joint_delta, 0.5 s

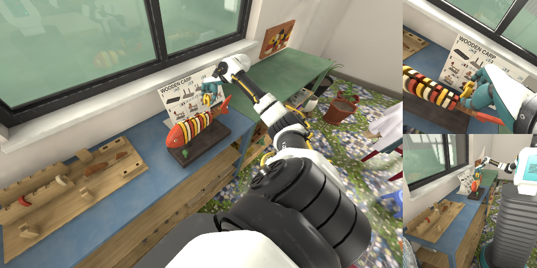R joints 21 59 86 70 -72 1, 493 -517 263, 0 22 -97, 100 0 0, 25, tips 16 17 125, 15 71 126, 6 45 63, -10 43 56, -22 42 51. Torso joints 440. Base. Head -43 49. Camera 46 -62 740, 48 -44 -76, -68 -73 0

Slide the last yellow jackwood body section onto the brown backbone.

R500500499500500499485t501512499i502488497m500499500r500500500l500500500 B495491487
